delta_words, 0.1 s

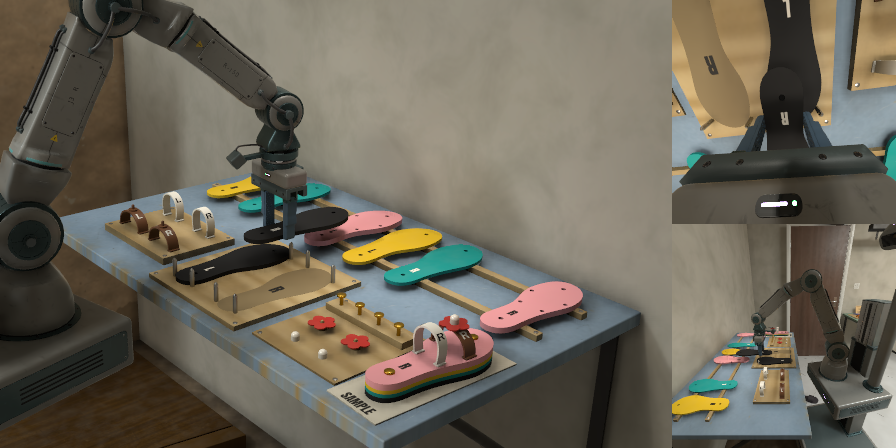R -89 648 1620, 0 100 0, -62 0 78, 53. Base. Camera 719, 1 37 93, 100 -3 0

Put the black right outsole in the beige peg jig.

R left 9 up 2 near 57 tipaway 0 close 6 B500500500
